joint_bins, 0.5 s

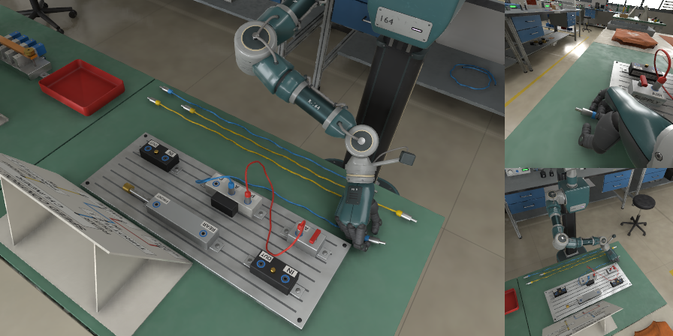R joints 70 14 -103 94 23 -53 117, 521 187 -3, 0 50 -87, 100 0 0, 14, tips 17 27 106, 17 67 108, 6 44 74, -10 40 66, -21 39 59. Torso joints 669. Base. Camera 1082 217 782, -56 -35 -75, -56 83 3

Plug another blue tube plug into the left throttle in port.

136 124 124 131 140 119 116 38 128 128 128 128 128 128 128 128 128 127 128 128 128 128 128 128 128 128 128
